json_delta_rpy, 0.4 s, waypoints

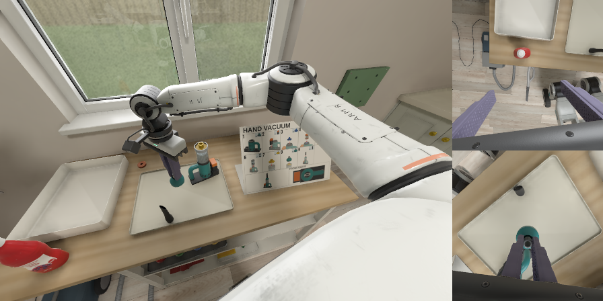R 509 -39 799, 1 0 -100, 86 51 1, 16. L 397 340 1010, 0 0 -100, 0 -100 0, 128. Base. Head -28 43. Camera 143 -39 1210, 64 -35 -68, -48 -88 0

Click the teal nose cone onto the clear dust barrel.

{"right": {"position": {"x": 31.7, "y": -84.7, "z": 123.7}, "rotation": {"roll": -0.1, "pitch": 0.2, "yaw": 0.0}, "grip": 0.05}}
